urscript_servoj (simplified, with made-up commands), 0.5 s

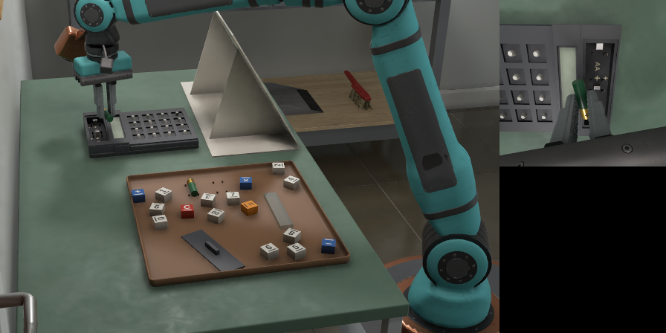R joints 22 17 86 0 77 52, 770 -286 69, 0 0 -100, 96 28 0, 13. Base. Camera 821 1364 791, -19 -86 -46, -98 21 2
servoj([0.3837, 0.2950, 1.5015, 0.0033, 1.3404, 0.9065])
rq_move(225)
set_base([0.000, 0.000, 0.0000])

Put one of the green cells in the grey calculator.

servoj([0.4053, 0.3483, 1.4350, 0.0054, 1.3556, 1.1147])
rq_move(255)
